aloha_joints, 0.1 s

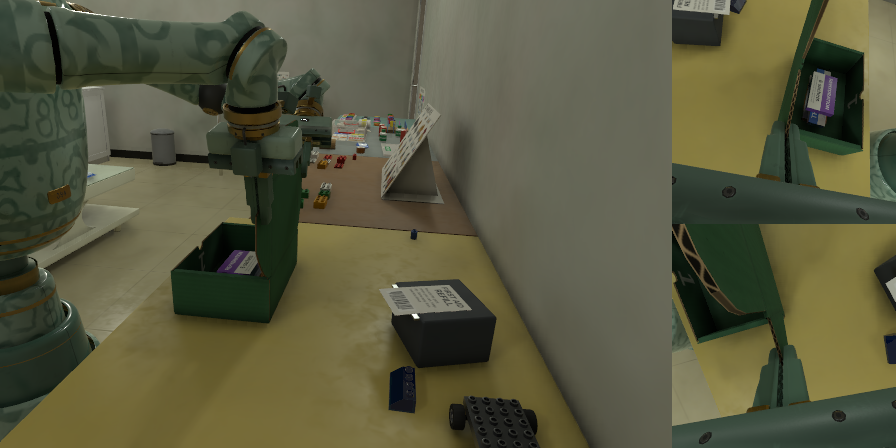R joints 91 33 -84 77 123 -99 -13, 576 -170 973, 1 20 -98, 100 -6 0, 2. L joints 66 35 -53 76 125 -89 -33, 576 136 966, 4 -71 -71, -100 -6 0, 2. Torso joints 324. Base. Camera 731 -756 1176, -8 94 -33, 99 10 5
[1.154, 0.619, -0.918, 1.333, 2.176, -1.550, -0.568, 0.02, 1.594, 0.581, -1.475, 1.346, 2.139, -1.725, -0.227, 0.02, 0.324, 0.000, 0.000, 0.000]

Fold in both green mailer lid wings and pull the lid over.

[1.065, 0.736, -0.923, 1.621, 1.904, -1.291, -0.295, 0.00, 1.606, 0.645, -1.512, 1.500, 2.048, -1.629, 0.060, 0.00, 0.324, 0.000, 0.000, 0.000]
